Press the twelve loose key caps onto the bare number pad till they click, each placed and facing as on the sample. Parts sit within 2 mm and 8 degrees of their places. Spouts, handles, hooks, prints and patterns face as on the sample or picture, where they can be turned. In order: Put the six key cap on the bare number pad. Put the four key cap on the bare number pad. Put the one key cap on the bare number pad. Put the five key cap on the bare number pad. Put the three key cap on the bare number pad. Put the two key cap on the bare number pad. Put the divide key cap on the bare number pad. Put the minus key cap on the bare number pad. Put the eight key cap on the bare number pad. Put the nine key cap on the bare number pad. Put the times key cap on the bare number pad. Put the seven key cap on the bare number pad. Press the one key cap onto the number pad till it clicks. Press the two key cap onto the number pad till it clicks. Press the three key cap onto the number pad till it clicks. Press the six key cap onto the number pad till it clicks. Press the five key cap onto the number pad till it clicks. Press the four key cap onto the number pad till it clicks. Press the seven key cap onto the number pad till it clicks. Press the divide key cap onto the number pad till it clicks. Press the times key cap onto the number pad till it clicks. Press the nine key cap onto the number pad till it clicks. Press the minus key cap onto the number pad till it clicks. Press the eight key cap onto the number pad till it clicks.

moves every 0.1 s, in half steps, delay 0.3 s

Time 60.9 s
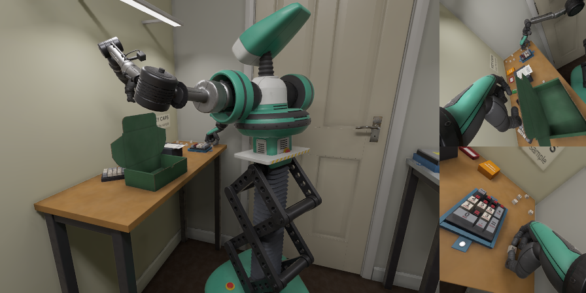C515 R490598611500600500410500543003t518532606i518558608m507543573r490540565l478539559e584571563 L419518477500600500480500402016t517475607i517431608m507457574r490460566l479461560e461503397

R500496500m500500497r500500497l501500498
R500484500500502500500m500500497r500500497l500500498
R502468499500508500500
R504448492500528500500m500500497r500501497l500500498
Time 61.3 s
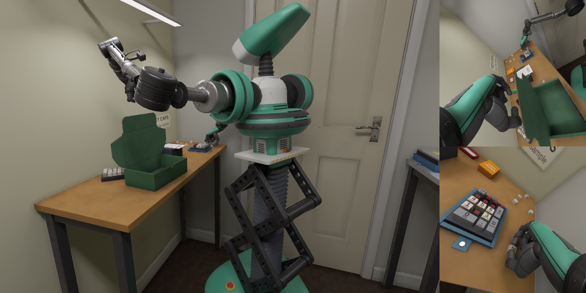C515 R490598611501600500410500543003t518533606i519559608m507543569r490540561l479540555e584571563 L419518477500600500480500402016t517475607i517431608m507457574r490460566l479461560e461503397

R508438481500552500500
R516442456500570500500i500492496m500500497l500501498e486514473
R522456435500580500500e490514475
R519474419500584500500m500501498r499501499e487506485
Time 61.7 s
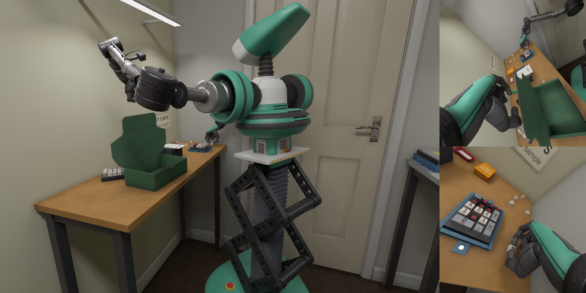C515 R491591610500600500416500554003t519533606i519559608m507543566r490541558l479540553e582571562 L419518477500600500480500402016t517475607i517431608m507457574r490460566l479461560e461503397

R504490417500584500500e470494499
R470498432500584497500e426484491
R438502453500584497500m500501499r500501499l500501499e383472474
R419506471499578498500e372458473
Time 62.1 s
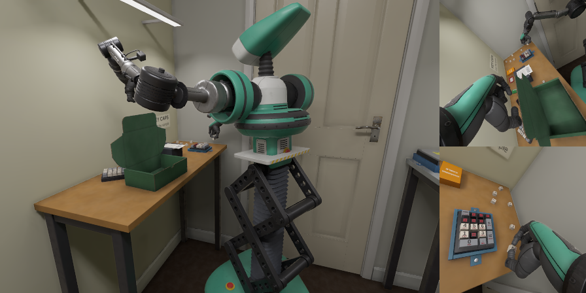C515 R494583597499600500456500590003t518533607i518559608m507544563r490542557l478541552e579573559 L419518477500600500480500402016t517475607i517431608m507457574r490460566l479461560e461503397

R424510483499568498500e388446483
R447514492502552499500
R469516494500536500500
R489514496500520500500
